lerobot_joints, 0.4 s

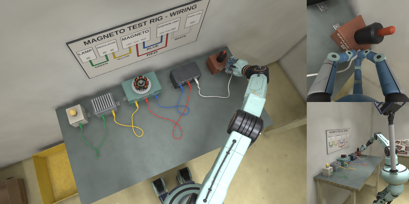R joints 52 57 57 -118 -46 151, 567 -520 927, 71 1 -71, 36 -87 35, 7, tips 0 -13 146, 7 4 144, -12 7 147. Torso joints 259. Base. Camera 179 115 2003, 29 -13 -95, -38 -93 1
{"j1.pos": 51.5, "j2.pos": 57.1, "j3.pos": 56.9, "j4.pos": -118.3, "j5.pos": -46.0, "j6.pos": 150.9, "grip.pos": 5, "thumb_x.pos": 0.0, "thumb_y.pos": -13.0, "thumb_z.pos": 146.1, "index_x.pos": 6.9, "index_y.pos": 3.6, "index_z.pos": 144.2, "middle_x.pos": -11.6, "middle_y.pos": 7.1, "middle_z.pos": 146.5, "t1.pos": 259.4, "forward.pos": 0.0, "left.pos": 0.0, "turn_left.pos": 0.0}

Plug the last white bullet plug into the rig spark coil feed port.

{"j1.pos": 51.7, "j2.pos": 57.4, "j3.pos": 57.5, "j4.pos": -117.5, "j5.pos": -45.6, "j6.pos": 149.7, "grip.pos": 11, "thumb_x.pos": 0.0, "thumb_y.pos": -17.2, "thumb_z.pos": 146.0, "index_x.pos": 10.3, "index_y.pos": 5.7, "index_z.pos": 144.3, "middle_x.pos": -15.6, "middle_y.pos": 8.5, "middle_z.pos": 146.6, "t1.pos": 259.4, "forward.pos": 0.0, "left.pos": 0.0, "turn_left.pos": 0.0}
